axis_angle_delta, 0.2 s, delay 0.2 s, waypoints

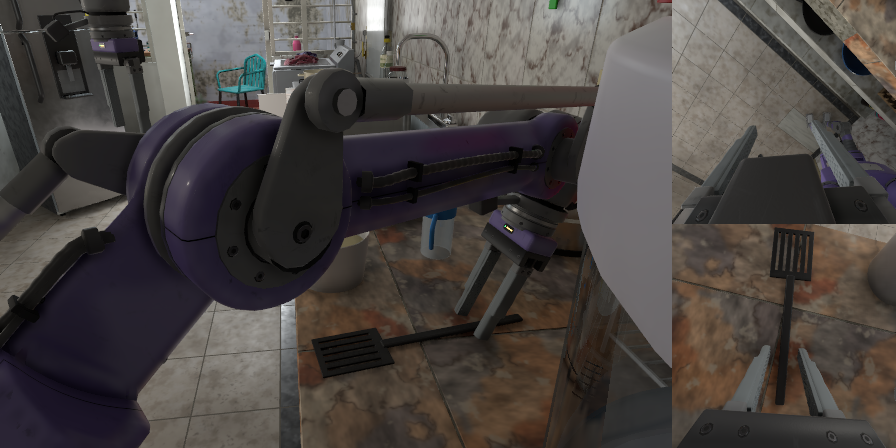R 551 -248 18, -31 23 -92, 59 80 0, 40. L 458 365 211, 0 0 -100, 0 -100 0, 80. Camera 74 -408 383, 70 57 -43, 63 -78 -2

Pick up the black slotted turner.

right position: 0.0 0.0 -0.6
left position: 0.0 0.0 0.0
